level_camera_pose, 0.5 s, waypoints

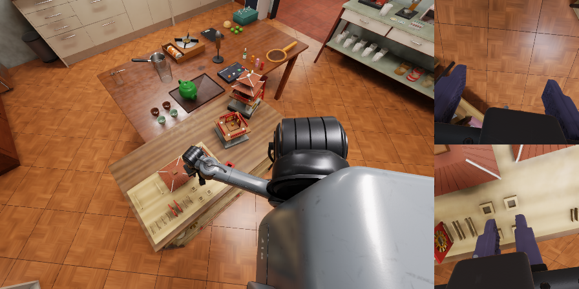R -102 815 307, -4 100 6, 82 0 57, 22. L -244 745 -510, 0 100 0, 18 0 98, 94. Base. Head -80 60. Camera 1773, 0 87 50, 100 0 0
R474704327496600506582500557022 L439686123500600500518500598094 B500500500 E500500

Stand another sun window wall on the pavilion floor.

R451715292500600500578500563022 E501500
